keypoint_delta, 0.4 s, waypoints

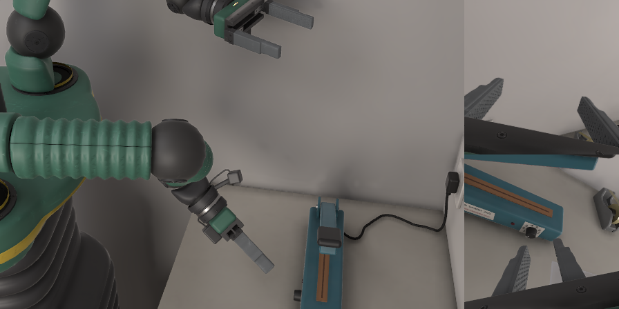R 71 908 890, 68 65 -32, 14 -55 -82, 36. L 116 499 1085, 82 7 -57, -57 12 -81, 110. Camera 1018, 0 58 81, 100 -1 0

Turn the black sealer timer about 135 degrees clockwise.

R507534536504484455474482456 L500500500500500500500500500
